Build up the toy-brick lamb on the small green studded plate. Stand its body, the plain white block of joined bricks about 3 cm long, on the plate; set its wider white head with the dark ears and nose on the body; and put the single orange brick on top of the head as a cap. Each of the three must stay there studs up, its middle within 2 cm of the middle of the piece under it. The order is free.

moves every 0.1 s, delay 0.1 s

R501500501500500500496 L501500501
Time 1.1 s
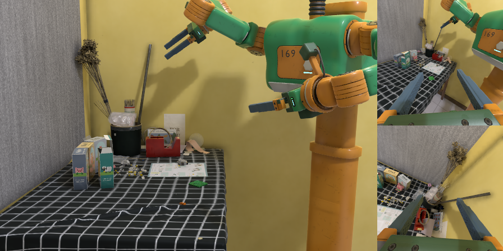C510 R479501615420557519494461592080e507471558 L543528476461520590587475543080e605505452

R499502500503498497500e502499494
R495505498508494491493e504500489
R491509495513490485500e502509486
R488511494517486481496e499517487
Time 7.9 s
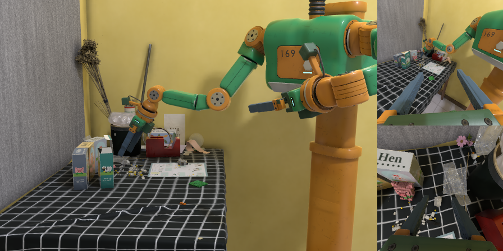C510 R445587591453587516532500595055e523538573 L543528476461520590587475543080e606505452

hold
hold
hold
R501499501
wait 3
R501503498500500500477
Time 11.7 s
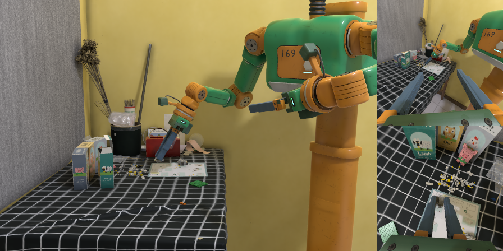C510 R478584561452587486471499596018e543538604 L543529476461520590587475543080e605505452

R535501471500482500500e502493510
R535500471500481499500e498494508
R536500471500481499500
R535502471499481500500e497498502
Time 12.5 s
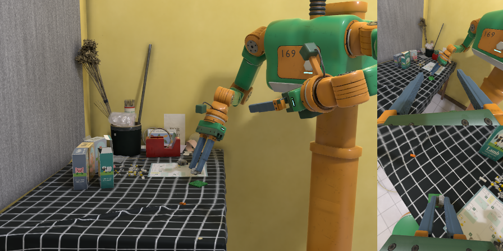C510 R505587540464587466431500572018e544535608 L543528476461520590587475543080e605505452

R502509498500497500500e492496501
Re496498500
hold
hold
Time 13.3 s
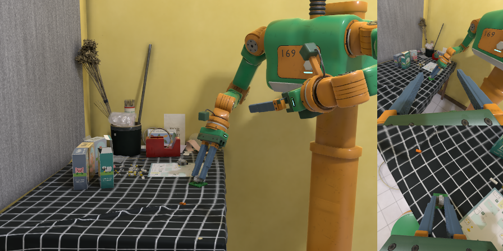C510 R507592537466587463426500567018e542535607 L543529476461520590587475543080e605505452

R500504500
R500503501
R500503500
hold
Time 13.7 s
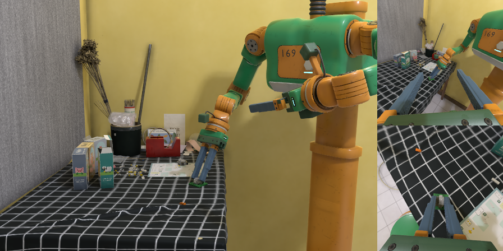C510 R507593536466587463426500567018e542535607 L543528476461520590587475543080e605505452

R501503499
R502504500
R502504501
R502504503
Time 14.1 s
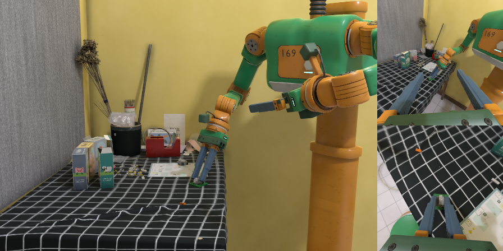C510 R507593536466586463426500567018e542535607 L543528476461520590587475543080e605505453

R500505503
R498505502
R498506501
R498506499
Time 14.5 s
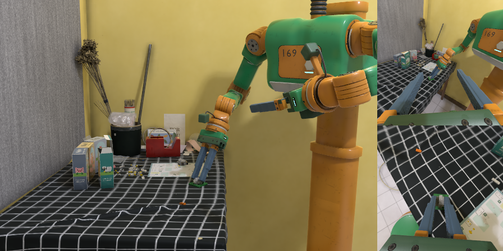C510 R507593536466586462426500567018e542535607 L544528476461520590587475543080e605505452

R499507499
R501508499
R501508500
hold
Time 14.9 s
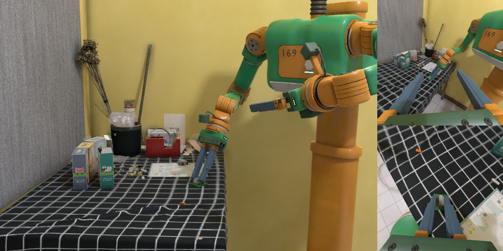C510 R507593536466586462426500567018e542535607 L543528476461520590587475543080e605505453

hold
R501504500
R501500501
hold
R501500500500500500516
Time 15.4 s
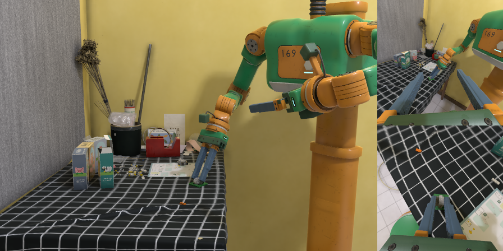C510 R507593536466587463426500567018e542535607 L543529476461520590587475543080e605505452

hold
hold
hold
R500498501500500500505
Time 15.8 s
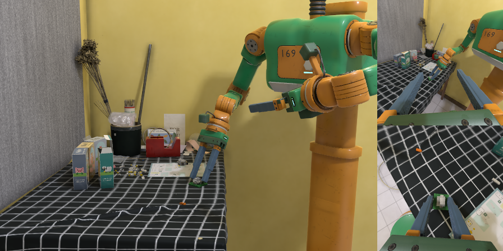C510 R507593536466587463426500567034e542535607 L543528476461520590587475543080e605505452

R500491501
R501485502500501500504
R500482504499506500500e503502500
R499483506499511500505e507505497
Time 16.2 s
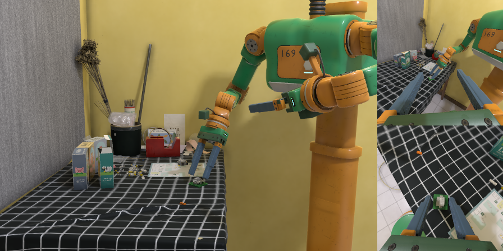C510 R507590536466587463426500567043e541535607 L543528476461520590587475543080e605505452

R497485509500515500500e508506495
R496488513500518499504e510506493
R495491516500519499500
R495494518500519500504
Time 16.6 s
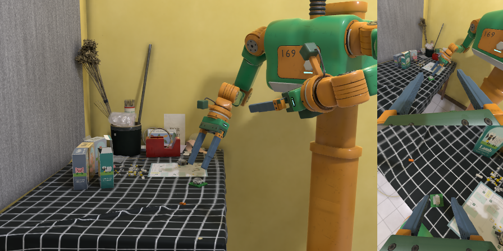C510 R506583540460587470441501581052e545537606 L543528476461520590587475543080e605505452

R495496518500519500500
R495497519500519499504
R495499520500519499500
R496500520500520500504
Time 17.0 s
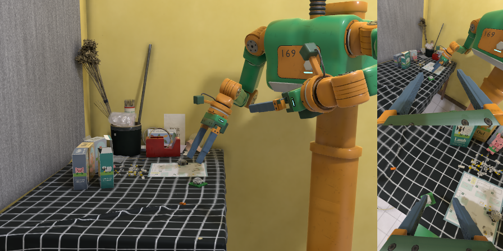C510 R503581547454587482466502594060e549538605 L543528476461520590587475543080e605505452

R496500520500520500500e511507491
R496500519500519500505e509507490
R496500519500519500500e506505491
R496500519500519500500e504504491
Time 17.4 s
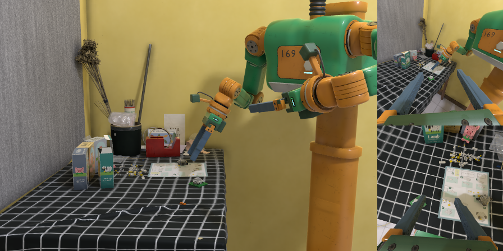C510 R502580554452587494491502600069e553540602 L543529476461520590587475543080e605505452

R496501520500519499500e504505490
R496501520501519499500
R497500520501519499500
R497500519500519500500
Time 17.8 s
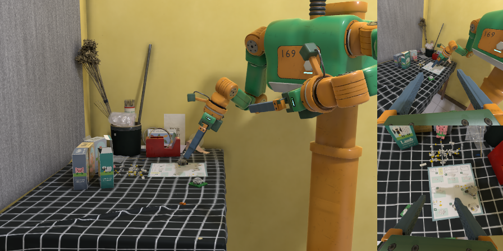C510 R500581563453588509522502598069e555542598 L543529476461520590587475543080e605505452

R497500520500519500500
R497500519500519500500
R497500519500519499500
R498500519500519499500
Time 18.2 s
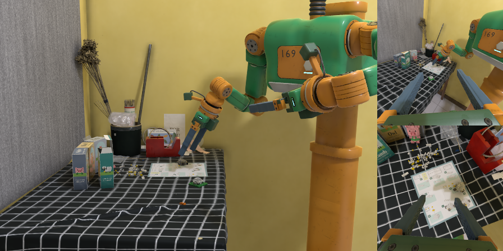C510 R498581570457588520545502589069e555544595 L543528476461520590587475543080e605505452

R498500519500519500500
R498500519500519500500
R498501519500519500500
R498501518500519500500
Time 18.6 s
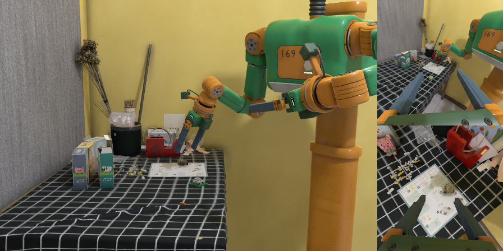C510 R497581578465589530568502573069e553545591 L543529476461520590587475543080e605505452

R498501518500519499500e493502488
R498502518500519499500e494503485
R499504517501519500500e494503486
R500507515501518500500e493502488
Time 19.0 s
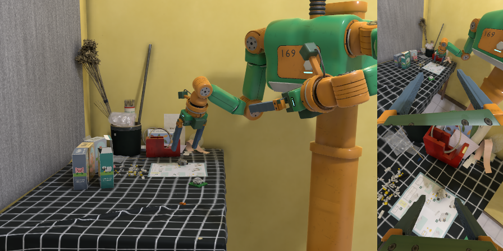C510 R495581586478589539588501548069e550546587 L543528476461520590587475543080e605505452

R500509511500514500500e495501491
R500511507500509500500
R500508503500505500500
R500502501
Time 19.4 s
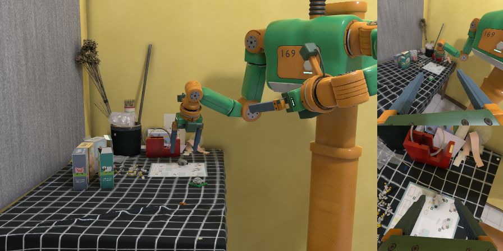C510 R495585591487589543596500529069e548547583 L543528476461520590587475543080e605505452

hold
hold
R500504501500499500484
R499509502500499500480
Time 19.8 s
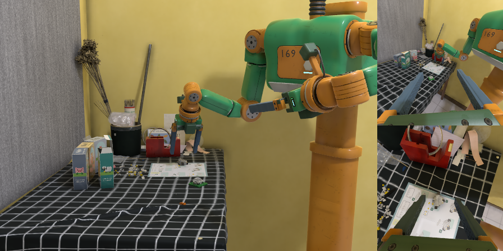C510 R495586591488589544596500527069e548547583 L543529476461520590587475543080e605505452

R499514502
R499516501
R500515501
R501511501
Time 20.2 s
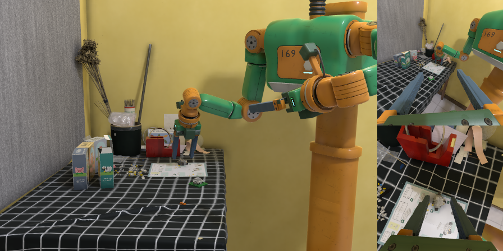C510 R495590591488589544596500528049e549547583 L543528476461520590587475543080e605505452

R501507500
hold
hold
R501500501500500500477
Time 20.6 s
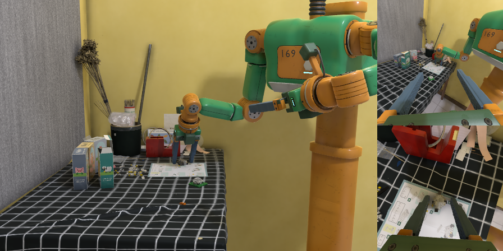C510 R494594591488589544596500528049e549547583 L543528476461520590587475543080e605505452

hold
hold
hold
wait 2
R500494500
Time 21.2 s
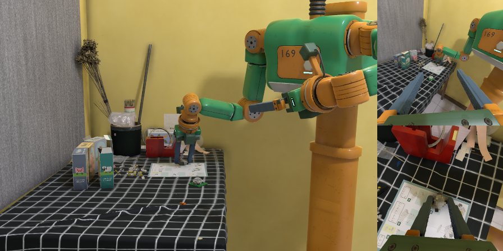C510 R494594592488589544596500528035e550547583 L543529476461520590587475543080e605505452

R501485499500499500500
R502476493500496500500
R504472485500493500500e497501494
R507477472500490500500e503503478
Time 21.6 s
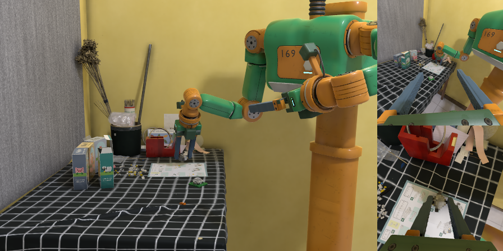C510 R495590591487589543596500529035e549547583 L543529476461520590587475543080e605505452

R510486460500488500500e511503465
R512494453500487500500e517500460
R512499451500487500500e517497464
R511500451500487499500e513496473
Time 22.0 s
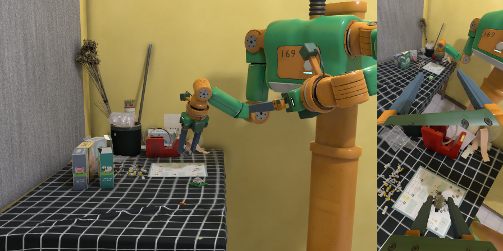C510 R497582578480589541590500543035e553547571 L543528476461520590587475543080e605505452

R511500451499486499500e504497484
R511501451499486500500e498498490
R511502453499487500500e494499492
R510505456498487499500e491498492
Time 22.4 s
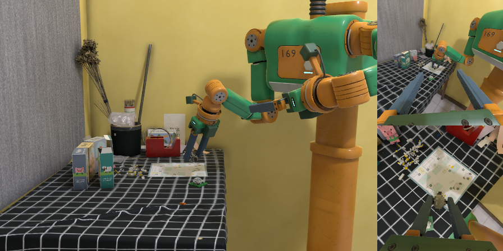C510 R503581554471589537579500562035e556546563 L543529476461520590587475543080e605505452

R509508463498489499500e491498493
R505512476499493499500e495499497
R503513489499496499500
R501509497
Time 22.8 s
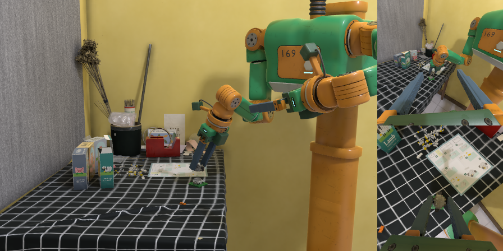C510 R506584539467589532569500572035e553546560 L543529476461520590587475543080e605505452

R501503501499499500500
hold
R500500501
hold
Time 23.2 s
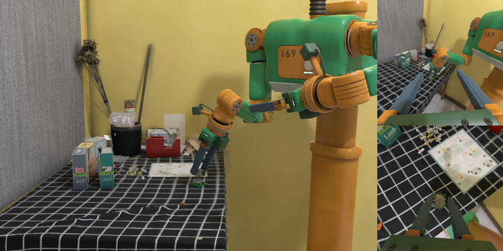C510 R506587538466589531567500574035e554546561 L543529476461520590587475543080e605505452

R498502500
R496504500
R496505500
R498505501499499500500
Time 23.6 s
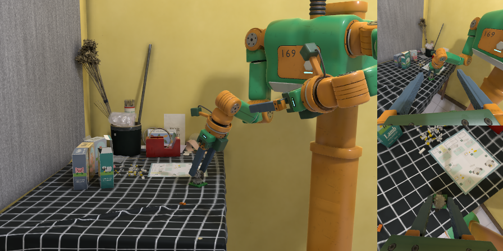C510 R505587537466589531567500574035e553546560 L543529476461520590587475543080e605505452

R500504501
R500503502
hold
R499501502
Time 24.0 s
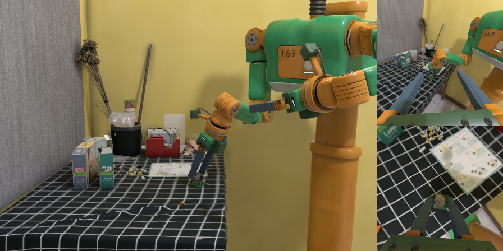C510 R505589537466589530566500575035e553546561 L543528476461520590587475543080e605505452

R499501501
R499502500
R501502499
R502502500500500500500
R502503502
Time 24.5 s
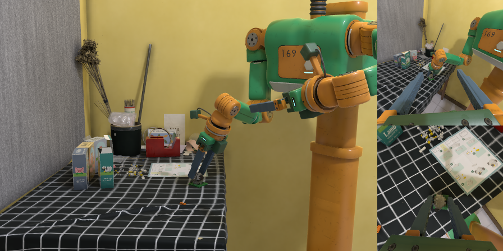C510 R505589537466589530567500575035e553546561 L543528476461520590587475543080e605505452

R501503504
R499504505
R497504504
R498505502
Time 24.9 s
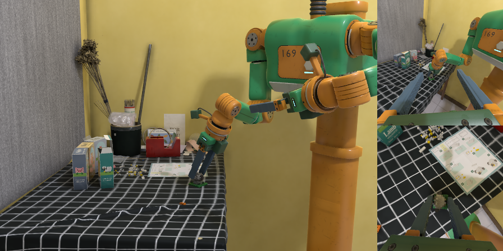C510 R505589537466589530567500575035e553546561 L543529476461520590587475543080e605505452

R498505500
hold
R499505500
hold
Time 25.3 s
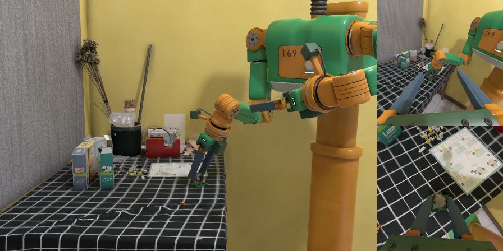C510 R505590537466589531567500574035e552546561 L543528476461520590587475543080e605505452

hold
R500502500
R501500501
R501499501
R501499501500500500515
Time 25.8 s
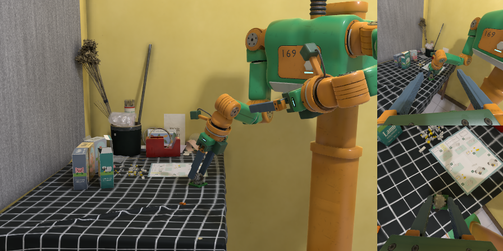C510 R505590537466589530567500575035e553546561 L543529476461520590587475543080e605505452

hold
hold
hold
R500499501
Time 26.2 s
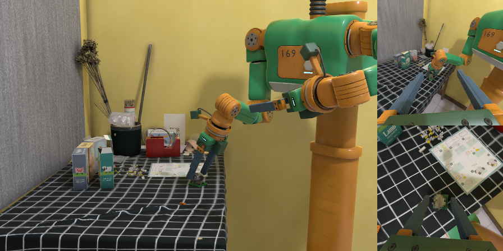C510 R505589537466589530567500575050e553546561 L543528476461520590587475543080e606505452

R500493501
R500486500500499500500
R499483496500495500500
R497484491500490500500
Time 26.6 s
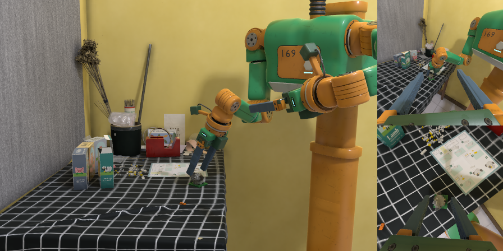C510 R505585537466589530566500576050e553546560 L543528476461520590587475543080e605505452

R495488487500486500500
R495492484500484501500
R495495483500482501500
R495497482499482500500
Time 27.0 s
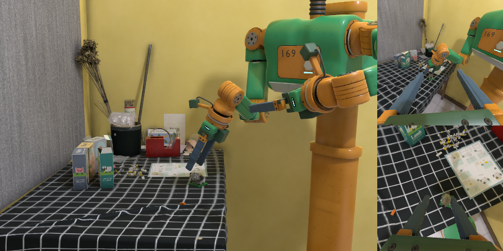C510 R503581530459589522548500587050e550545559 L543529476461520590587475543080e605505452

R495498481499482500500
R495499481499482501500
R495499481499482501500
R495500481500482500500
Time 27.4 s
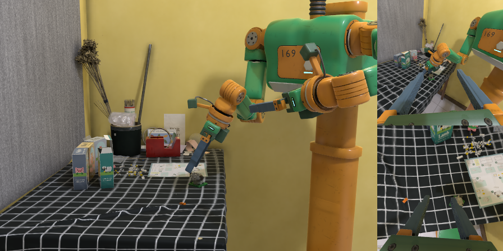C510 R501580522454588510524501597050e548545560 L543529476461520590587475543080e605505452

R495500482500482500500
R496500482499482501500
R496500482499482501500
R496499481499482500500
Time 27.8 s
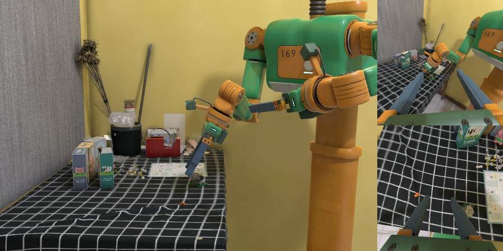C510 R499580515453588500501500600050e544544560 L543529476461520590587475543080e606505452

R496499480499482500500
R496501481499482501500
R496502482499482501500e494498499
R497503482499482500500
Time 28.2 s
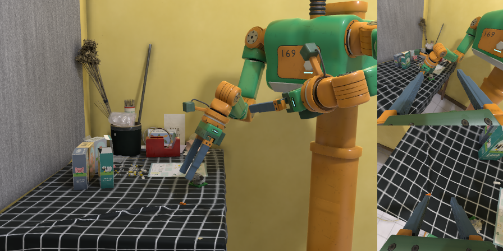C510 R497580506454588488474500597050e540543560 L543529476461520590587475543080e606505452

R497506483499482500500
R497508485499482501500
R499512488499481501500
R500514491499482501500
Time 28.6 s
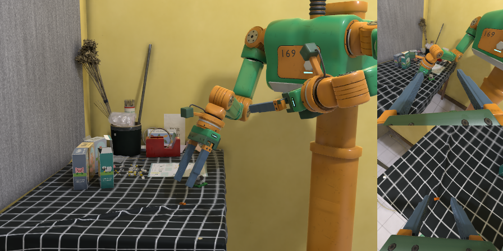C510 R496583498459588476450500587050e537543560 L543529476461520590587475543080e606505452

R500515496500486500500
R500513499500491500500
R501508501
R501503501499499500500
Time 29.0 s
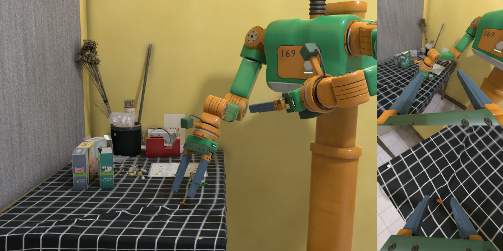C510 R496589496464588468433500574050e535542563 L543529476461520590587475543080e606505452

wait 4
R500500502
hold
hold
hold
R500501501500500500485
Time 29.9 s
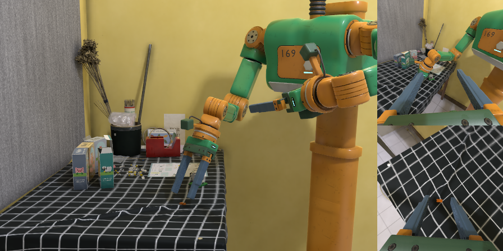C510 R496590496464587467433500574050e535543564 L543529476461520590587475543080e606505452

R499503500500501500500
R499504499500501500481
R499505499500501500500
R499505500500501500500
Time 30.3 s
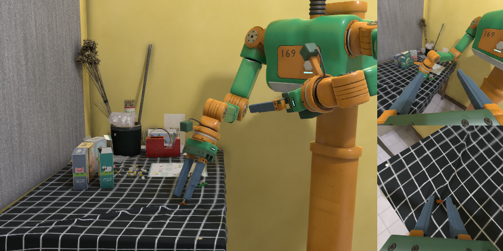C510 R495591495464587468433500574028e535542563 L543529476461520590587475543080e606505452

R500505501
R500505501
R500506502
R500505502
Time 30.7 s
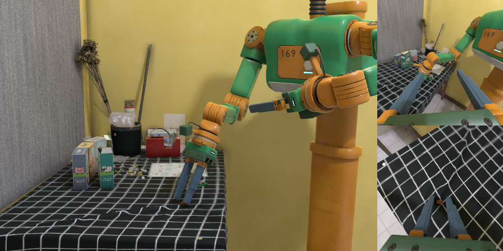C510 R495594495464588468434500575028e535542562 L543529476461520590587475543080e606505452

R500506501
R500506501
R500500501
hold
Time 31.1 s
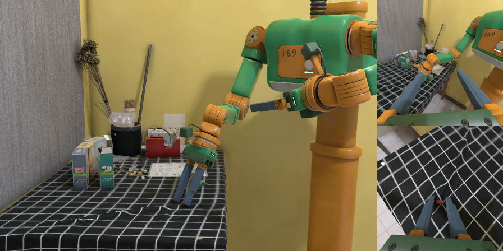C510 R495595495463587467434500575027e535542562 L544528476461520590587476543080e605505452

hold
hold
hold
hold
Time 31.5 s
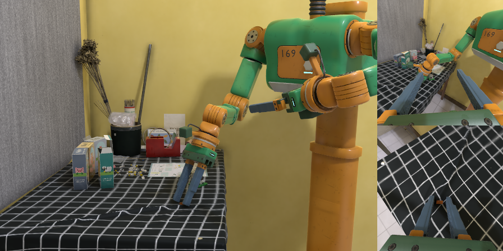C510 R495595495464587468434500575028e535542563 L543529476461520590587475543080e605505452

R501499501
R501499501500500500473
hold
hold
hold
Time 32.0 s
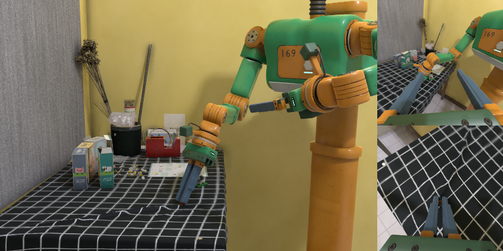C510 R495594495463587468434500575008e535542562 L543528476461520590587475543080e605505452

hold
hold
R499501501
hold
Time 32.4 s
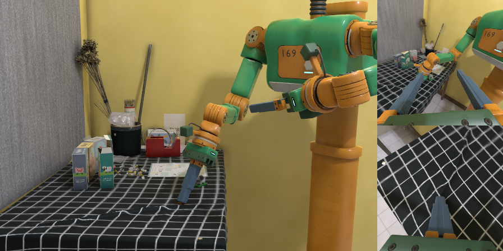C510 R496594495464588468434500575000e535542562 L543528476461520590587475543080e605505452

hold
R499499501
R499497501
R500496501
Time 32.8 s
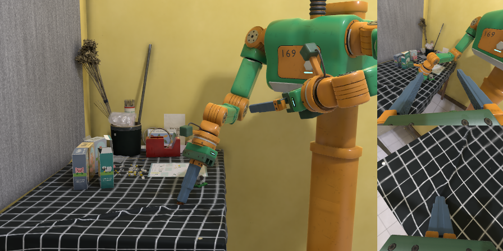C510 R495594495464588468434500575000e535542562 L543529476461520590587475543080e605505452

R501496501499500500534
R501497501
R500498501500500500500
hold
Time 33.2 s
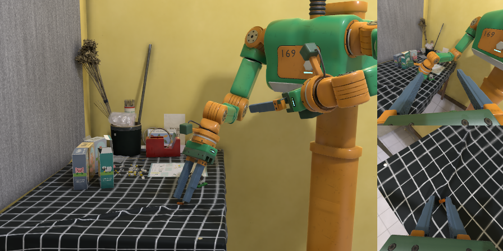C510 R495592495464587468434500575033e535542563 L543528476461520590587475543080e606505452

hold
hold
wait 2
R500499501500492500500
R499499501500485500500
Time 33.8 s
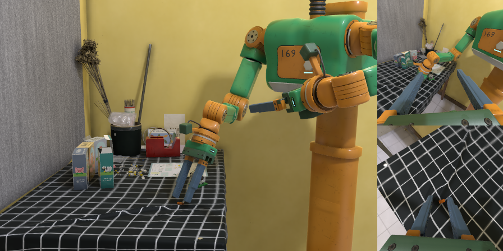C510 R495592495464587468434500575034e534542563 L543529476461520590587475543080e606505452

R498500502499481501500e478492515
R498500501499480501496e473488516
R498500501500480500500e473486513
R499501501500482499496e476486509
